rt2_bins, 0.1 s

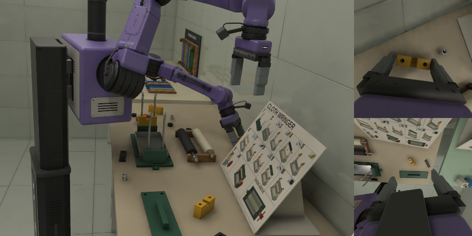R 326 -488 388, 0 0 -100, 0 -100 0, 94. L 646 -86 29, 32 -39 -86, -77 -63 0, 92. Base. Camera -276 -1257 605, 44 84 -32, 90 -44 8

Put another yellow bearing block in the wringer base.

0 128 128 128 128 128 128 0 128 128 128 127 127 128 6 128 128 128
